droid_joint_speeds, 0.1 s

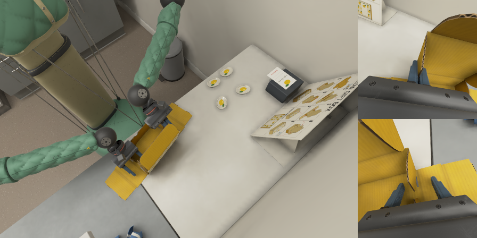R joints 17 40 -63 108 -6 -65 75, 614 -164 24, 64 -4 -77, -6 -100 0, 69. L joints 34 33 -77 110 -10 -72 80, 682 34 138, 78 -5 -63, -6 -100 0, 2. Torso joints 946. Base. Camera 961 -180 967, -32 30 -90, 81 58 -10

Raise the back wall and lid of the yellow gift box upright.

[0.00, 0.01, 0.00, -0.03, 0.04, 0.04, 0.00, 0.69, -0.29, 0.04, -0.14, 0.01, -1.25, 0.06, 0.51, 1.00, 0.012, 0.000, 0.000, 0.00]
